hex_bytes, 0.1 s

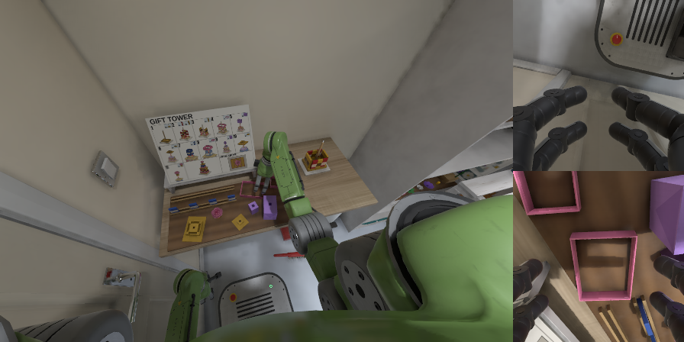R 19 670 445, -20 98 3, -12 0 -99, 98, tips 18 -57 147, 18 57 147, -18 57 147, -18 -57 147. L -224 930 40, 0 100 0, 43 0 -90, 21, tips 18 18 146, 18 -18 147, -18 -18 147, -18 18 147. Base. Head -14 53. Camera 1620, 0 80 60, 100 0 0

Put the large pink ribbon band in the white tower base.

7FB8058497FB7FC7F3387800800800800800800800800800800800800800800800800800800D5D800800800800800800800800800800800800800800800800800
